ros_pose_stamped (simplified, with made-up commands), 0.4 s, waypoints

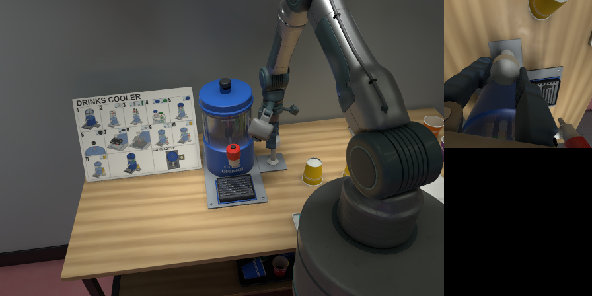R 545 -5 110, -9 5 -99, -81 57 10, 48. Base. Camera -355 441 936, 74 -22 -64, -33 -94 -6
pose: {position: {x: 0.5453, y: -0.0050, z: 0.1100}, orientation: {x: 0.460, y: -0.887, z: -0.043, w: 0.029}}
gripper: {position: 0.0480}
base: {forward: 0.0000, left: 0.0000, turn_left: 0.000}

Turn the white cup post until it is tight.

pose: {position: {x: 0.5472, y: -0.0022, z: 0.1100}, orientation: {x: 0.318, y: -0.947, z: -0.048, w: 0.019}}
gripper: {position: 0.0630}
